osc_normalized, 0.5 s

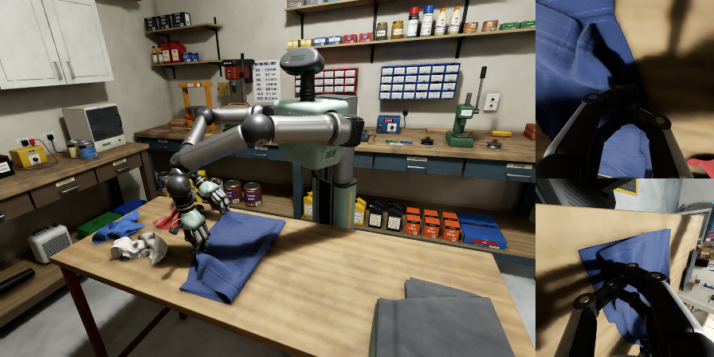R 436 -115 891, -38 60 -70, -38 59 71, 0, tips 0 -7 145, 23 -7 144, 0 9 149, -23 -6 144. L 629 85 888, -10 14 -99, 52 -84 -17, 0, tips 0 -5 140, 23 9 140, 0 -17 150, -23 9 140. Base. Camera 850 921 1463, -49 -79 -37, -84 55 -5

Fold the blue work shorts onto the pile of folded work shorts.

[0.076, -0.051, -0.063, 0.000, 0.000, 0.000, 1.00, 0.000, 0.000, 0.000, 0.000, 0.000, 0.000, 0.000, 0.000, 0.000, 0.000, 0.000, 0.000, 0.108, -0.020, -0.082, -0.024, -0.010, 0.002, 1.00, 0.000, 0.000, 0.000, 0.000, 0.000, 0.000, 0.000, 0.000, 0.000, 0.000, 0.000, 0.000, 0.000, 0.000, 0.000]
